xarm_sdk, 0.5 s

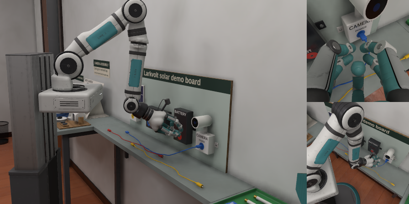R 534 74 168, 86 5 -51, -38 -61 -70, 24, tips 0 -20 147, 19 -7 146, 11 15 147, 13 -17 93, -17 -5 147. Base. Camera 416 -1256 567, 0 98 -19, 100 0 1
arm.set_servo_cartesian([533.7, 73.8, 168.4, -126.3, -30.0, -66.1])
arm.set_gripper_position(128)
arm.move_thumb(0.0, -20.1, 147.0)
arm.move_index(19.2, -6.5, 146.3)
arm.move_middle(10.9, 15.1, 146.7)
arm.move_ring(12.6, -16.7, 93.4)
arm.move_little(-17.2, -5.4, 146.9)
base.move(0.0, 0.0, 0.0)

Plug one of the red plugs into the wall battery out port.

arm.set_servo_cartesian([470.5, 113.0, 165.2, -128.8, -29.8, -89.7])
arm.set_gripper_position(130)
arm.move_index(19.7, -6.8, 146.8)
arm.move_middle(10.8, 15.1, 146.7)
arm.move_ring(12.6, -16.6, 93.3)
arm.move_little(-17.1, -5.3, 146.9)
base.move(-0.1, -0.1, 0.0)
